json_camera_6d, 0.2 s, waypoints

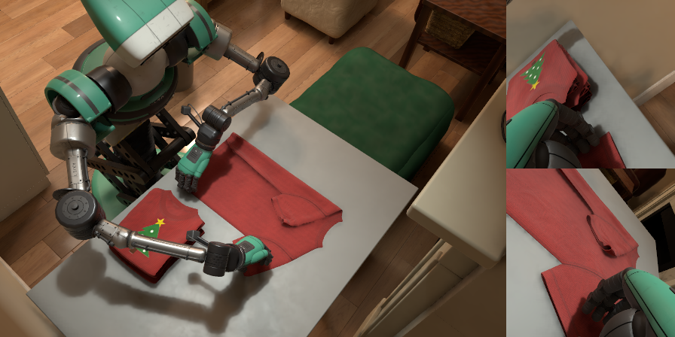R -10 251 1222, 8 63 77, 64 -63 45, 27, tips 15 26 124, 21 68 125, 4 67 125, -12 68 122, -28 70 109. L -186 31 1359, -5 56 83, 64 -62 46, 25, tips 15 -27 124, 21 -67 126, 4 -67 126, -13 -68 121, -28 -69 109. Base. Camera 1952, 5 -56 -83
{"right": {"position": [-0.010, 0.251, 1.222], "rotation": [-0.766, -0.458, 0.451, 0.637, -0.629, 0.446], "gripper": 0.027, "thumb": [0.015, 0.026, 0.124], "index": [0.021, 0.068, 0.125], "middle": [0.004, 0.067, 0.125], "ring": [-0.012, 0.068, 0.122], "little": [-0.028, 0.070, 0.109]}, "left": {"position": [-0.186, 0.031, 1.359], "rotation": [-0.768, -0.551, 0.327, 0.638, -0.618, 0.458], "gripper": 0.025, "thumb": [0.015, -0.027, 0.124], "index": [0.021, -0.067, 0.126], "middle": [0.004, -0.067, 0.126], "ring": [-0.013, -0.068, 0.121], "little": [-0.028, -0.069, 0.109]}, "base": [0.000, 0.000, 0.000]}

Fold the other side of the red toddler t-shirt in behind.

{"right": {"position": [-0.009, 0.252, 1.224], "rotation": [-0.766, -0.457, 0.451, 0.637, -0.629, 0.446], "gripper": 0.027, "thumb": [0.015, 0.026, 0.124], "index": [0.021, 0.068, 0.125], "middle": [0.004, 0.067, 0.125], "ring": [-0.012, 0.068, 0.122], "little": [-0.028, 0.069, 0.109]}, "left": {"position": [-0.186, 0.032, 1.362], "rotation": [-0.768, -0.551, 0.327, 0.638, -0.618, 0.458], "gripper": 0.025, "thumb": [0.015, -0.027, 0.124], "index": [0.021, -0.067, 0.125], "middle": [0.004, -0.067, 0.126], "ring": [-0.013, -0.068, 0.121], "little": [-0.027, -0.069, 0.109]}, "base": [0.000, 0.000, 0.000]}
